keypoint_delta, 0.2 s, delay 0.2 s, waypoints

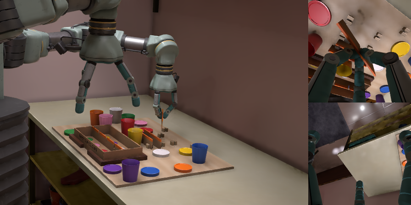R -107 287 1120, 0 100 0, 42 0 91, 142, tips 0 -82 147, 71 41 147, -71 41 147. L 55 487 1740, 1 100 1, 100 -1 -3, 0, tips 0 10 146, 6 -4 145, -5 -4 146. Base. Camera 598, 1 25 97, 100 -6 0

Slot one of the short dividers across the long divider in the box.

R500500500500500500500499500 L383489437515500484498500527t500482489i478513483m522514482 B500500500
